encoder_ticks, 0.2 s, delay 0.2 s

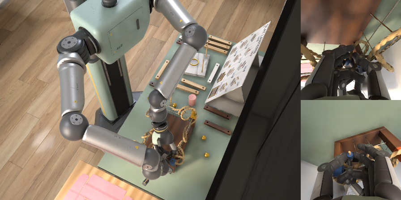R joints 96 42 -118 78 -62 35 -58, 558 -246 86, -19 41 -89, -98 -15 14, 11, tips 0 -18 145, 23 24 147, 0 11 146, -23 -21 97. L joints 97 -14 -117 80 -50 -15 34, 547 -208 83, 42 -25 -87, 82 52 24, 3, tips 0 12 146, 23 -1 142, 0 -10 146, -23 22 97. Torso joints 720. Base. Camera 928 -590 1442, -40 34 -85, 72 69 -6
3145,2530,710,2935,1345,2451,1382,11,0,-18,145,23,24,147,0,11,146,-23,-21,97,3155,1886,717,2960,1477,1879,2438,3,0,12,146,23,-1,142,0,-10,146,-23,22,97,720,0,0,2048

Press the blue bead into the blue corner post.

3145,2530,710,2935,1345,2450,1383,0,0,-9,142,23,25,146,0,2,143,-23,-21,98,3154,1887,717,2959,1478,1880,2437,15,0,17,145,23,-17,147,0,-17,146,-23,22,98,720,0,0,2048
